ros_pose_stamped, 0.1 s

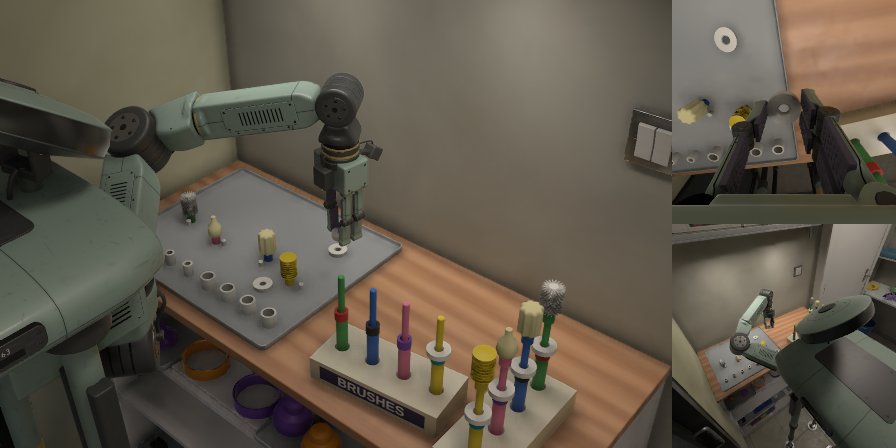R 658 -55 148, 0 1 -100, -16 -99 -1, 35. Base. Camera -240 -874 993, 60 56 -57, 67 -74 -2
pose: {position: {x: 0.6584, y: -0.0555, z: 0.1483}, orientation: {x: -0.997, y: 0.078, z: -0.001, w: 0.003}}
gripper: {position: 0.0351}
base: {forward: 0.0000, left: 0.0000, turn_left: 0.000}

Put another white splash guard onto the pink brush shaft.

pose: {position: {x: 0.6440, y: -0.1056, z: 0.1673}, orientation: {x: -0.988, y: 0.156, z: 0.001, w: -0.001}}
gripper: {position: 0.0304}
base: {forward: -0.0002, left: -0.0001, turn_left: 0.000}
